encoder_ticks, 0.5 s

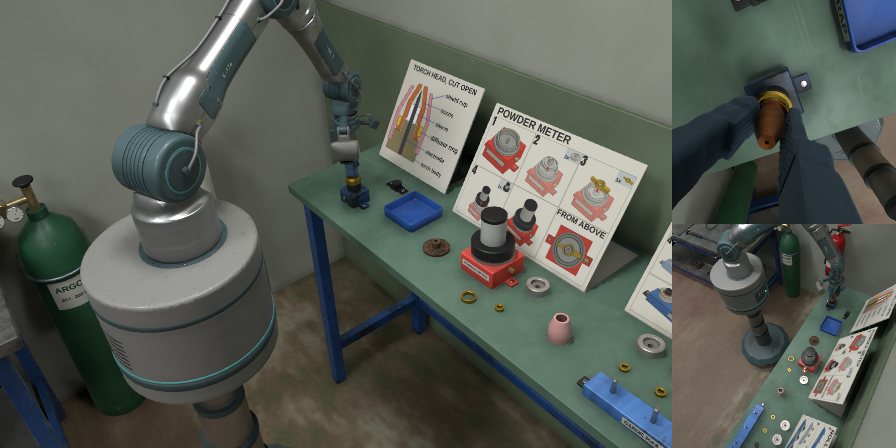R joints -16 55 93 0 31 -119, 596 163 106, 0 0 -100, -70 -71 0, 24. Torso joints 411. Camera -317 -992 1006, 48 65 -59, 76 -64 -11
1864,2677,3111,2044,2399,693,24,411

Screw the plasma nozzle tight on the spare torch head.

1850,2679,3106,2049,2401,1485,0,411
